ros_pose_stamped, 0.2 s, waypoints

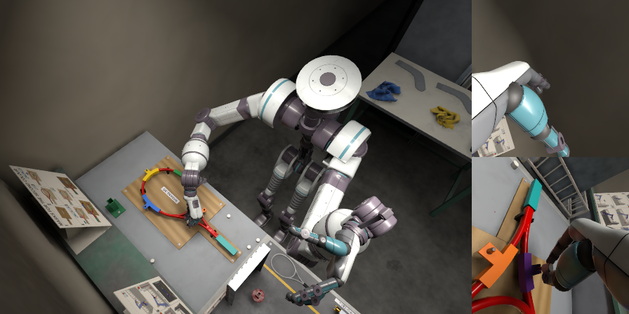R 637 -214 87, 41 -14 -90, 31 95 -1, 5, tips 21 40 153, 24 74 155, 9 56 78. L 714 324 905, 69 -71 16, -71 -63 31, 119, tips 21 14 152, 30 -130 154, 6 -130 154. Base. Camera 961 322 1596, -44 -35 -83, -68 73 5
right_pose: {position: {x: 0.6369, y: -0.2137, z: 0.0865}, orientation: {x: 0.151, y: 0.963, z: -0.038, w: 0.221}}
right_gripper: {position: 0.0053}
right_thumb: {thumb_x: 0.0214, thumb_y: 0.0396, thumb_z: 0.1529}
right_index: {index_x: 0.0243, index_y: 0.0743, index_z: 0.1548}
right_middle: {middle_x: 0.0090, middle_y: 0.0563, middle_z: 0.0782}
left_pose: {position: {x: 0.7140, y: 0.3238, z: 0.9047}, orientation: {x: 0.630, y: -0.154, z: 0.646, w: 0.402}}
left_gripper: {position: 0.1190}
left_thumb: {thumb_x: 0.0214, thumb_y: 0.0135, thumb_z: 0.1519}
left_index: {index_x: 0.0299, index_y: -0.1296, index_z: 0.1536}
left_middle: {middle_x: 0.0058, middle_y: -0.1301, middle_z: 0.1545}
base: {forward: 0.0000, left: 0.0000, turn_left: 0.000}

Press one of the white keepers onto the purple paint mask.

right_pose: {position: {x: 0.6364, y: -0.2135, z: 0.0657}, orientation: {x: 0.148, y: 0.963, z: -0.039, w: 0.221}}
right_gripper: {position: 0.0000}
right_thumb: {thumb_x: 0.0223, thumb_y: 0.0482, thumb_z: 0.1508}
right_index: {index_x: 0.0257, index_y: 0.0651, index_z: 0.1519}
right_middle: {middle_x: 0.0090, middle_y: 0.0564, middle_z: 0.0783}
left_pose: {position: {x: 0.7139, y: 0.3239, z: 0.9059}, orientation: {x: 0.632, y: -0.154, z: 0.645, w: 0.401}}
left_thumb: {thumb_x: 0.0213, thumb_y: 0.0135, thumb_z: 0.1519}
left_index: {index_x: 0.0299, index_y: -0.1295, index_z: 0.1536}
left_middle: {middle_x: 0.0058, middle_y: -0.1300, middle_z: 0.1545}
base: {forward: -0.0005, left: -0.0002, turn_left: 0.000}
